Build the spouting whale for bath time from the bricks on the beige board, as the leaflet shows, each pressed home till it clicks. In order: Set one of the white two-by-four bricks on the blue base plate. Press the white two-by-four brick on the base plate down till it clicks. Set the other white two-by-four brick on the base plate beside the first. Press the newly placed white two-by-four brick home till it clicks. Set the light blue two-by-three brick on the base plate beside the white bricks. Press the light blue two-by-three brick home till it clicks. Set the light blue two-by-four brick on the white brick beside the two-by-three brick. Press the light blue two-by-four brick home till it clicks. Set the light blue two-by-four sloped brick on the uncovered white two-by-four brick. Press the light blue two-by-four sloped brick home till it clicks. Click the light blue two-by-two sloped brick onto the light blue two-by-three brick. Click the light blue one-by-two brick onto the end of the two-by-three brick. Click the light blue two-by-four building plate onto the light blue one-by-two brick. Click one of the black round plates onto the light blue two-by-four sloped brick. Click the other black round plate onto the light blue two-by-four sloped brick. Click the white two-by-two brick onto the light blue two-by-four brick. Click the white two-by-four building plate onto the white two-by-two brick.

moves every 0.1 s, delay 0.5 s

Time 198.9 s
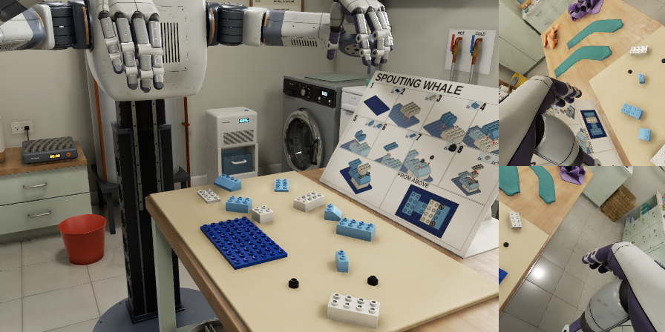C519 R460523412500600500542500409096t515488623i521606624m504606625r487607622l472604602e374508441 L544520465500600500458500591096t515512623i521394624m504394625r487393622l472396602e567513551

hold
R500497500 L500498500
R500491500e500491500 L500491500e500491500
R500483500e500483500 L500483500e500483500
R500476501e501478500 L500476500e499477498
R500474501e501476500 L500474501e499476498
R500476500e500476500 L500475500e499476499
R500477499e500477500 L500476500e500477500
R500478500e500478500 L500478500e500478500
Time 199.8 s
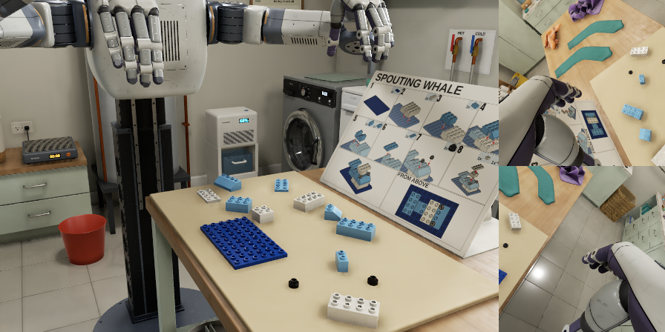C519 R460517412500600500542500409096t515488623i521606624m504606625r487607622l472604602e374504441 L544515465500600500458500591096t515512623i521394624m504394625r487393622l472396602e567509551

R500482500e499480500 L499482500e500480501
R500489500e498486500 L500489500e500484502
R500497500e499494500 Le501494503
hold
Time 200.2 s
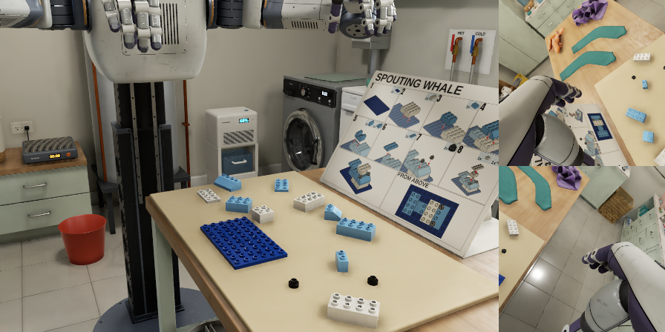C519 R460506412500600500542500409096t515488623i521606624m504606625r487607622l472604602e374494441 L544504465500600500458500591096t515512623i521394624m504394625r487393622l472396602e567499551

hold
L500499499
hold
B500500502
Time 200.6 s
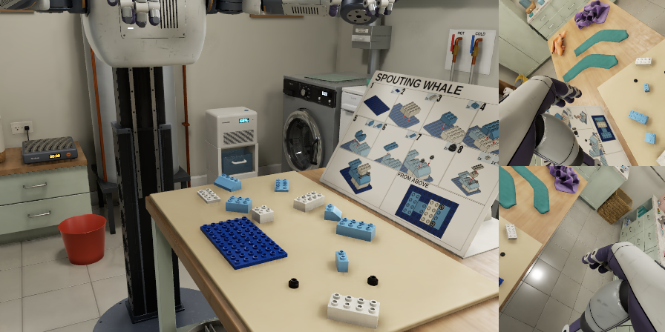C519 R460503412500600500542500409096t515488623i521606624m504606625r487607622l472604602e373488441 L544500465500600500458500591096t515512623i521394624m504394625r487393622l472396602e567493551

B500499507
B500497514
B500496522
B500495529
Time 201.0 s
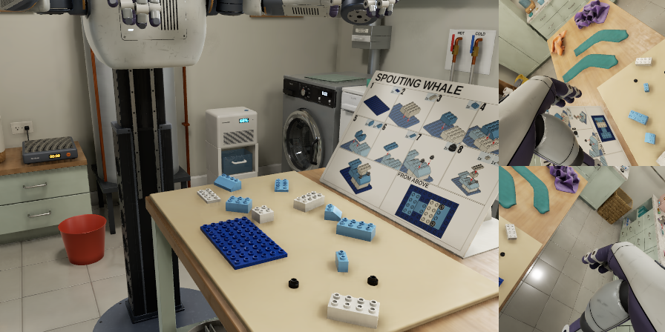C519 R460503412500600500542500409096t515488623i521606624m504606625r487607622l472604602e374488441 L544500465500600500458500591096t515512623i521394624m504394625r487393622l472396602e567493551

B500494536
B500492542
B499491549
B498490556
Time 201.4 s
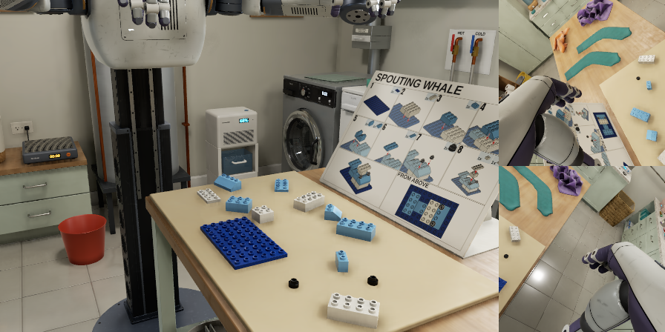C519 R465503413500600500546500411096t515488623i521606624m504606625r487607622l472604602e378488438 L547500469500600500454500589096t515512623i521394624m504394625r487393622l472396602e567493556

B498489560
B498487565
B497486570
B495485574
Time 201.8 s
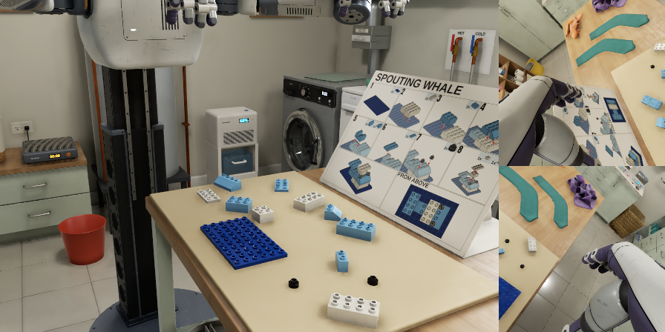C519 R481503418500600500557500418096t515488623i521606624m504606625r487607622l472604602e391488432 L555500484500600500443500582096t515512623i521394624m504394625r487393622l472396602e564493573

B494485577
B494485580
B493485581
B491485582
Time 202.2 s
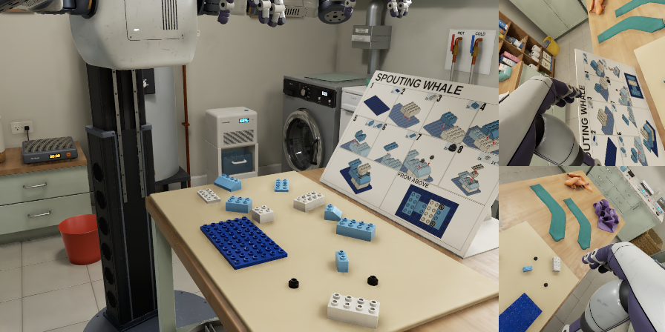C519 R503503430500600500572500430096t515488623i521606624m504606625r487607622l472604602e412488426 L563500508500600500428500570096t515512623i521394624m504394625r487393622l472396602e554493598

B489485584
B489485583
B489486582
B488488581
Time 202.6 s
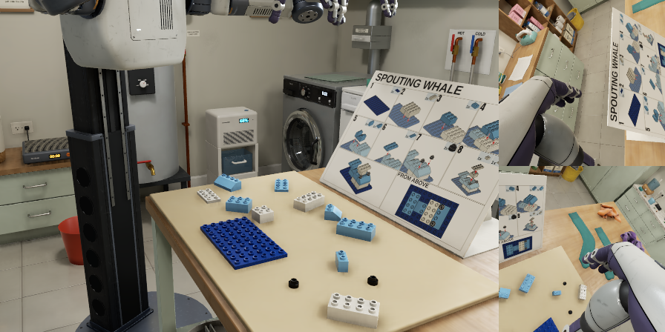C519 R526503451500600500586500449096t515488623i521606624m504606625r487607622l472604602e438488425 L564500541500600500414500551096t515512623i521394624m504394625r487393622l472396602e535493626

B487489579
B487491576
B488492574
B489492570
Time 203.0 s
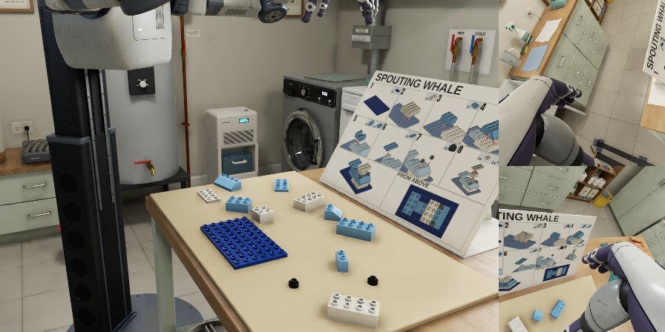C519 R541503480500600500596500473096t515488623i521606624m504606625r487607622l472604602e463488433 L556500577500600500404500527096t515512623i521394624m504394625r487393622l472396602e506493651

B489494565
B489496559
B491496553
B492497547
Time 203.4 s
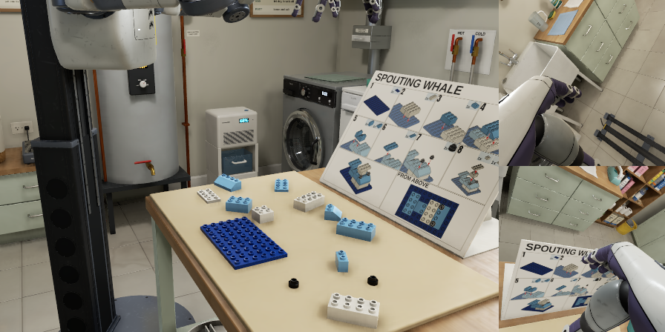C519 R549503515500600500600500498096t515488623i521606624m504606625r487607622l472604602e484488447 L538500613500600500400500501096t515512623i521394624m504394625r487393622l472396602e475493670

B493498542
B494498534
B496499528
B497499520
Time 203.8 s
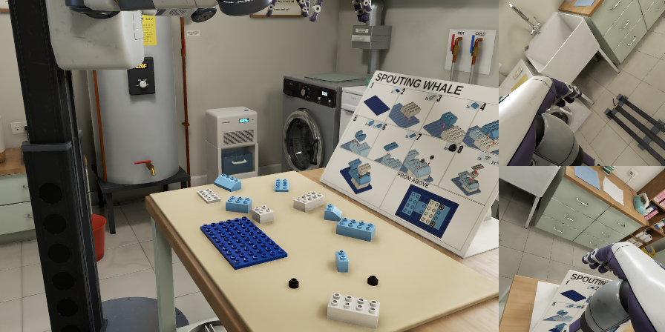C519 R549503539500600500599500516096t515488623i521606624m504606625r487607622l472604602e497488462 L521500634500600500401500484096t515512623i521394624m504394625r487393622l472396602e448493679

B498500513
hold
hold
hold
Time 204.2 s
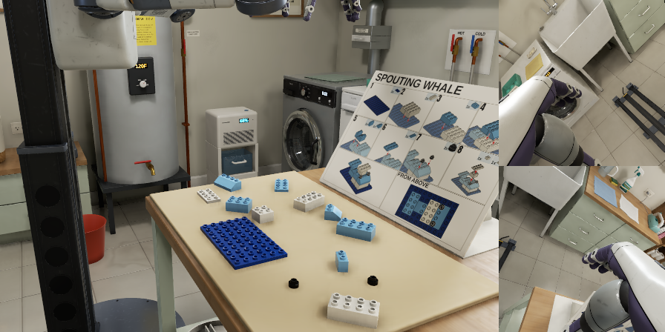C519 R547503553500600500597500525096t515488623i521606624m504606625r487607622l472604602e503488473 L511500644500600500403500475096t515512623i521394624m504394625r487393622l472396602e430493683

hold
hold
hold
hold
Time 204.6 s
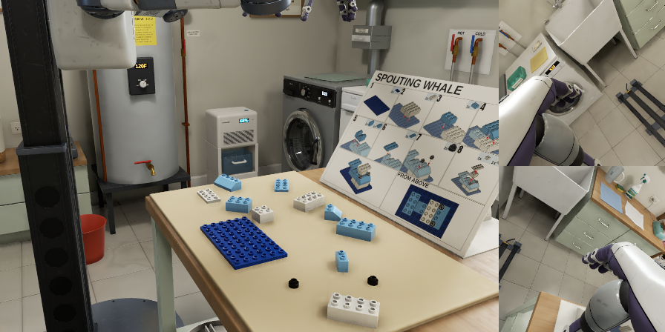C519 R546503556500600500596500527096t515488623i521606624m504606625r487607622l472604602e504488475 L508500647500600500404500473096t515512623i521394624m504394625r487393622l472396602e427493684

Re499490496 Le500499500
Re497479492
Re496475491
Re495474492
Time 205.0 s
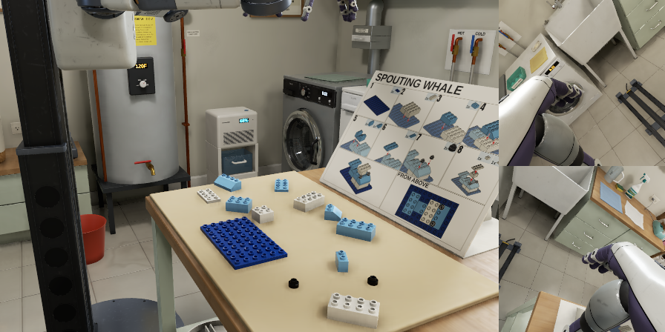C519 R546503556500600500596500527096t515488623i521606624m504606625r487607622l472604602e504488475 L508500647500600500404500473096t515512623i521394624m504394625r487393622l472396602e427493684

Re494472493
Re493473493
Re493475494
hold
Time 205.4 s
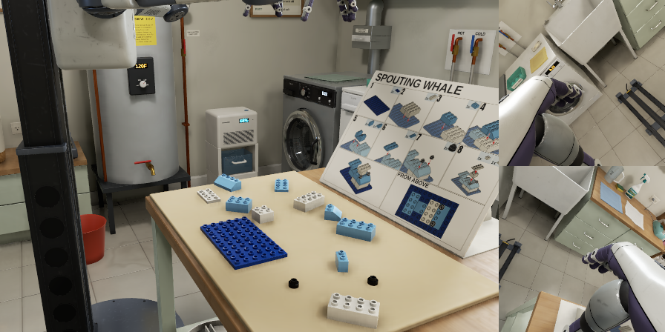C519 R546503556500600500596500527096t515488623i521606624m504606625r487607622l472604602e503481472 L508500647500600500404500473096t515512623i521394624m504394625r487393622l472396602e427493684

hold
hold
hold
Rm500498500
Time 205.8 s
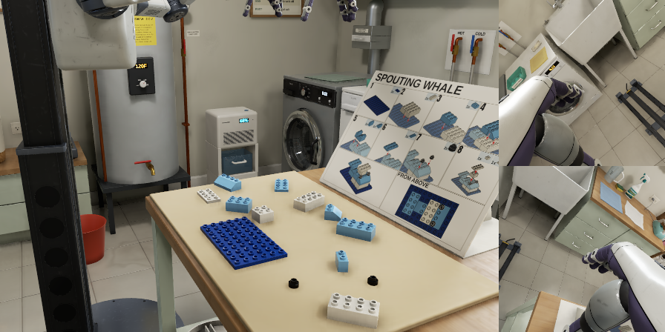C519 R546503556500600500596500527096t515488623i521606624m504606625r487607622l472604602e500470470 L508500647500600500404500473096t515512623i521394624m504394625r487393622l472396602e427493684

Ri498500500m500481499r500489501l500498501
Ri496500500m500456485r500458494l502476507
Ri495500500m502446462r502437467l506446496
Rm502460457r503451448l507440468
Ri498500500m502484470l505463455
Rl501490466
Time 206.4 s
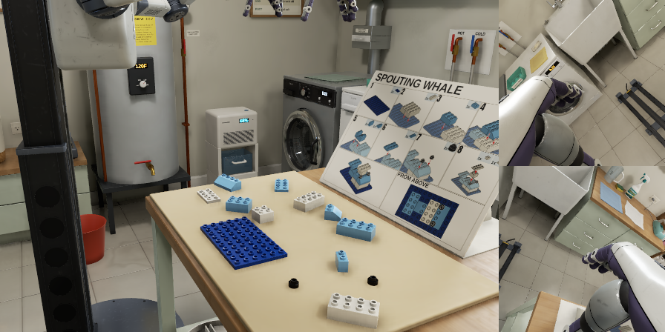C519 R546503556500600500596500527096t515488623i521606624m504600625r487604622l472604603e500469470 L508500647500600500404500473096t515512623i521394624m504394625r487393622l472396602e427493684

Rm500499494l500500486
Rt500501500i500499500m500500496r500501495l500501494
R500504495500502500500t500512501i500489501m500500497
R499511487500505500500t500515501i500487501
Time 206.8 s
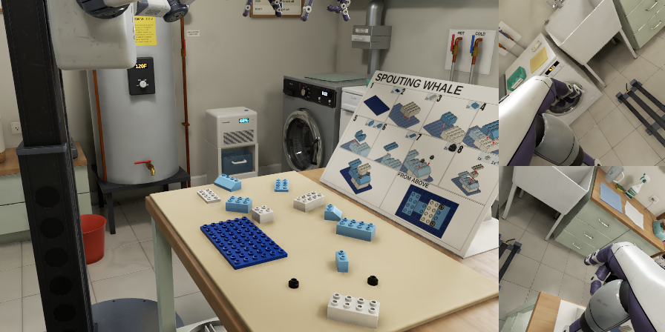C519 R546503556500600500596500527071t515488623i516604624m506544581r490540574l479538576e500469470 L508500647500600500404500473096t515512623i521394624m504394625r487393622l472396602e427493684

R498519475500509500500t500514501i500485501r500500499
R498525463500512500500t500513500i500486500
R498528455500515500500t500513500i500487500
R497528453500516500500t500505500i500497500
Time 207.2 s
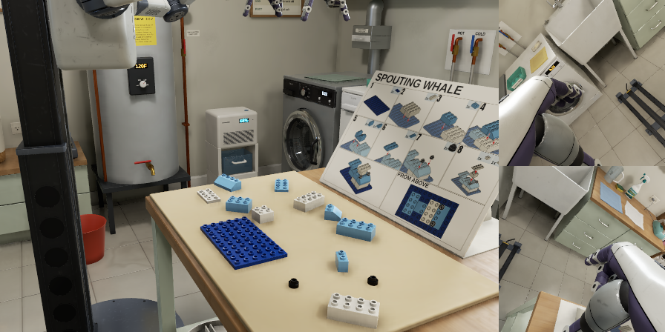C519 R546503556500600500596500527070t515489623i515604624m506544575r490540568l479538561e500469469 L508500647500600500404500473096t515512623i521394624m504394625r487393622l472396602e427493684

R497527453500517500500t501515499i501487499m500500498r500500498l500501498
R497527452499517501500t500503500i500496500m501500500r499500500l501500500
R497525452500517501500t499502500m500500501r500500501
R497526450500517500500m500500501r500500501l500500501e480509473
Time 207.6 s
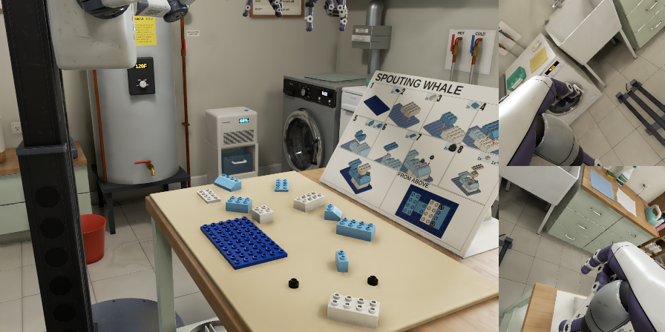C519 R545511544500600500599500512041t515508624i515584625m506544574r490540566l479539560e496474459 L508500647500600500404500473096t515512623i521394624m504394625r487393622l472396602e427493684

R497524450500517500500t500499500
R497523451499517500500
R497524451499518500500
R497524451500518500500
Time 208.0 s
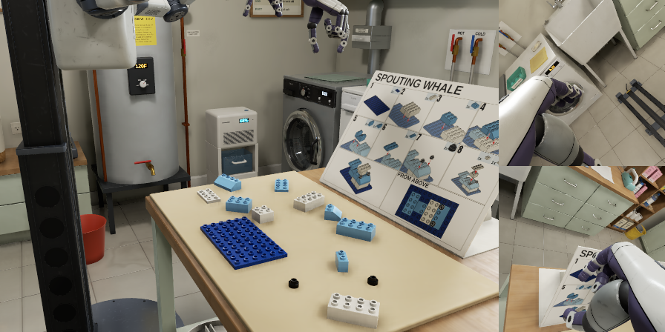C519 R544524521500600500599500484027t515518624i516575625m507544574r490540566l479539559e489480446 L508500647500600500404500473096t515512623i521394624m504394625r487393622l472396602e427493684

R497523451500517500500
R497522450500517500500
R496522449499518500500
R497521450499518500500
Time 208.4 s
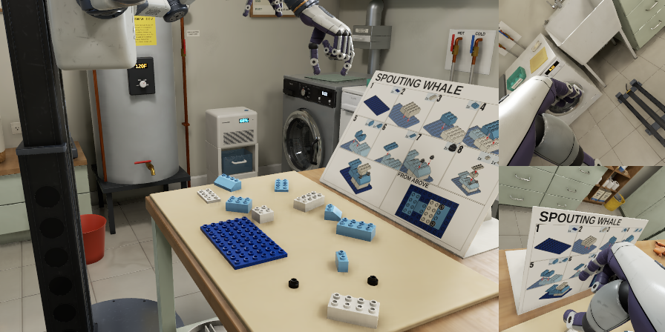C519 R542533502500600500593500463028t515517624i516576625m506544575r490540566l478539560e480484435 L508500647500600500404500473096t515512623i521394624m504394625r487393622l472396602e427493684

R497521450500518500500
R497521450500517500500
R497521450500517500500
R497521449500518500500
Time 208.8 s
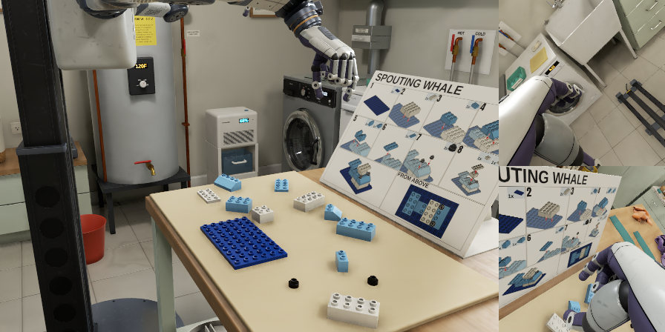C519 R541543481500600501580500440028t515517624i516576625m506544575r490540566l478539560e470488427 L508500647500600500404500473096t515512623i521394624m504394625r487393622l472396602e427493684

R497520450500518500500
R497520449499518500500
R497520449499518500500
R497519449500518500500
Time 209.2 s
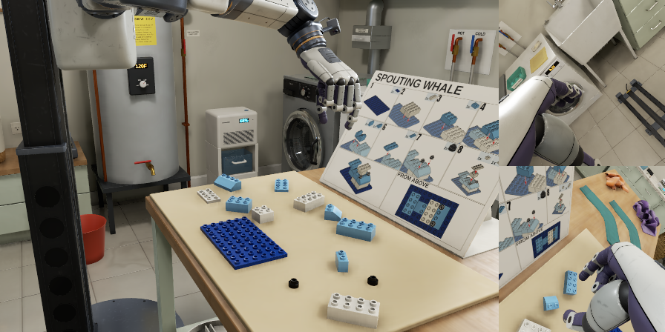C519 R539553456500600500559500419028t515517624i516576625m506544575r490540566l478539560e461490422 L508500647500600500404500473096t515512623i521394624m504394625r487393622l472396602e427493684

R497518450500518500500
R496519449500518500500
R497519448500518500500
R497518448499518500500
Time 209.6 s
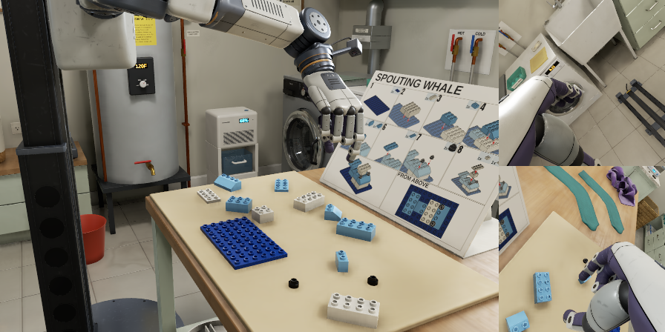C519 R537561437500600500538500408028t515517624i516576625m506544575r490540566l478539560e457491420 L508500647500600500404500473096t515512623i521394624m504394625r487393622l472396602e427493684

R497517449499518500500e512502505
R497517450500518500500e516503508
R497515450500518500500e518505510
R496515451499517500500
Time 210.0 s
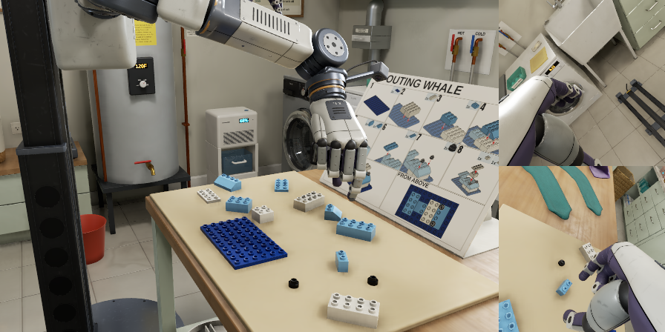C519 R535569415500600501512501401028t515517624i516576625m506544575r490540566l478539560e457492420 L508500647500600500404500473096t515512623i521394624m504394625r487393622l472396602e427493684

R498512460499514500500
R498510472499510500500
R499505485499505499500
R500501494
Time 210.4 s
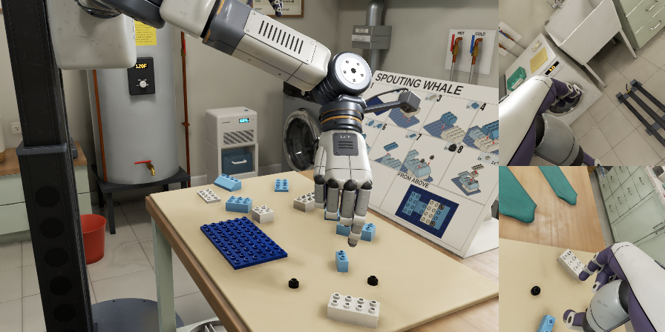C519 R534577393500600501485501401028t515517624i516576625m506544575r490540566l478539560e463493423 L508500647500600500404500473096t515512623i521394624m504394625r487393622l472396602e427493684

R500500499500500500500
hold
hold
R500503500
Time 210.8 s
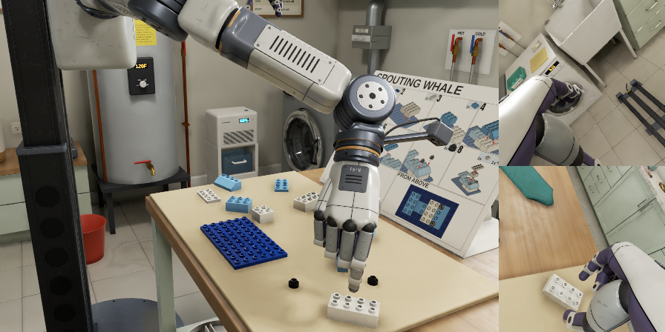C519 R532582378500600500468500405028t515517624i516576625m506544575r490540566l478539560e470498428 L508500647500600500404500473096t515512623i521394624m504394625r487393622l472396602e427493684

R499509500
R498514500
R499517500
R499517499
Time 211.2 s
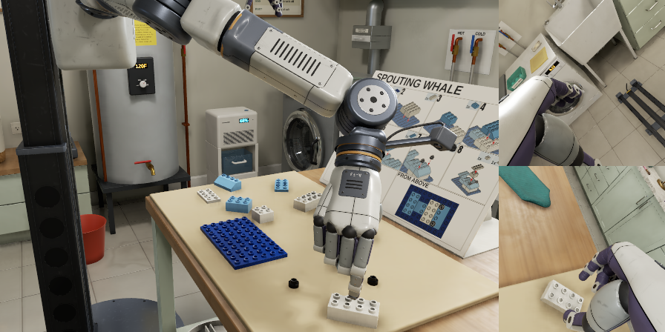C519 R532582377500600500467500406028t515517624i516576625m506544575r490540566l478539560e470498428 L508500647500600500404500473096t515512623i521394624m504394625r487393622l472396602e427493684

R500515500
R500510500
R500507500
hold
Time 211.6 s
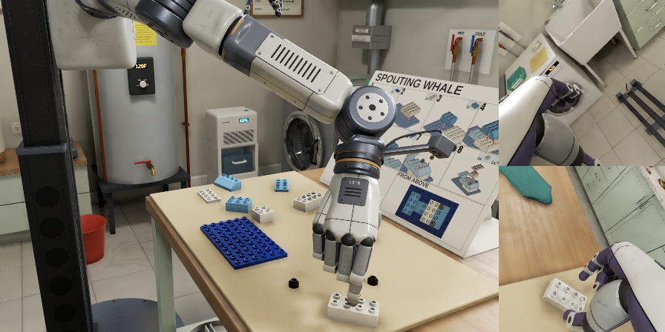C519 R532586377500600500467500406028t515517624i516576625m506544575r490540566l478539560e472500430 L508500647500600500404500473096t515512623i521394624m504394625r487393622l472396602e427493684

R500501500
hold
hold
Rt500502500i500499500
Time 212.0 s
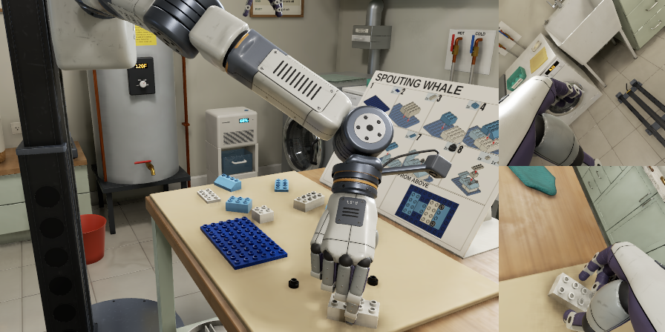C519 R532592377500600500467500406028t515517624i516576625m506544575r490540566l478539560e473504432 L508500647500600500404500473096t515512623i521394624m504394625r487393622l472396602e427493684

Rt500512500i500489500
Rt500512500
Rt500512500i500488500
Rt500502499i500497499
Rt501508497i501491497m500500497r500500498l501500498
Rt501515495i502484495r500500497
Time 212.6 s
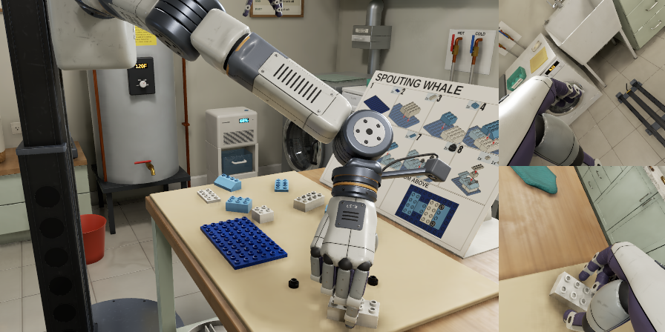C519 R532593377500600500467500406023t515520624i515573625m506544575r490540566l478539560e474504432 L508500647500600500404500473096t515512623i521394624m504394625r487393622l472396602e427493684

Rt501517495i502484495m500500497r500500497l501500497
Rt501519495i502482495m500500497r500500497
Rt502518495m500500497r500500497l501500497
Rm500500497r500500497
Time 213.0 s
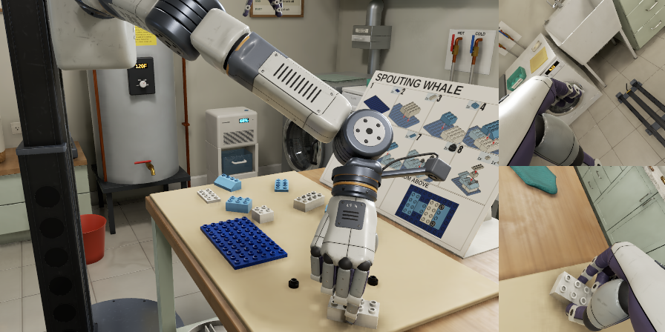C519 R532592377500600500467500406016t515525624i515568625m506544574r490540566l479539559e474504432 L508500647500600500404500473096t515512623i521394624m504394625r487393622l472396602e427493684

R498496503500499500500m500500497r500500497l500500498
R496490506500498500500m500500497r500500497l500500498
R489487514500495501500
R481487526500491500500t501518495m500500497r500501498l500501498
